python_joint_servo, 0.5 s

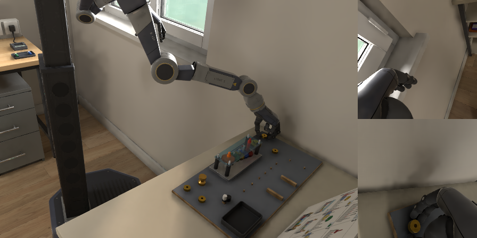R joints 25 32 -6 44 -5 -39 15, 593 -415 25, 0 0 -100, 87 -50 0, 25, tips 15 28 124, 24 67 126, 6 68 125, -11 43 56, -22 42 51. L joints -91 -39 77 137 34 -93 20, 315 178 253, -16 6 -98, -93 34 17, 96, tips 15 12 123, 21 -106 124, 4 -106 125, -13 -107 122, -28 -104 102. Torso joints 733. Base. Camera -163 -1142 671, 39 76 -53, 91 -41 8
right.servo_j([0.434, 0.552, -0.113, 0.773, -0.094, -0.687, 0.255])
right.gripper.move(0.025)
right.move_thumb(0.015, 0.028, 0.124)
right.move_index(0.024, 0.067, 0.126)
right.move_middle(0.006, 0.068, 0.125)
right.move_ring(-0.011, 0.043, 0.056)
right.move_little(-0.022, 0.042, 0.051)
left.servo_j([-1.595, -0.678, 1.343, 2.389, 0.592, -1.620, 0.342])
left.gripper.move(0.096)
left.move_thumb(0.015, 0.012, 0.123)
left.move_index(0.021, -0.106, 0.124)
left.move_middle(0.004, -0.106, 0.125)
left.move_ring(-0.013, -0.107, 0.122)
left.move_little(-0.028, -0.104, 0.102)
torso.move(0.733)
base.move(0.000, 0.000, 0.000)

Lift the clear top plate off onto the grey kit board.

right.servo_j([0.426, 0.504, -0.087, 1.053, -0.167, -0.936, 0.355])
right.gripper.move(0.070)
right.move_thumb(0.015, 0.004, 0.124)
right.move_index(0.024, 0.090, 0.126)
right.move_middle(0.006, 0.090, 0.125)
right.move_ring(-0.009, 0.039, 0.065)
right.move_little(-0.021, 0.039, 0.058)
left.servo_j([-1.594, -0.678, 1.342, 2.390, 0.592, -1.620, 0.343])
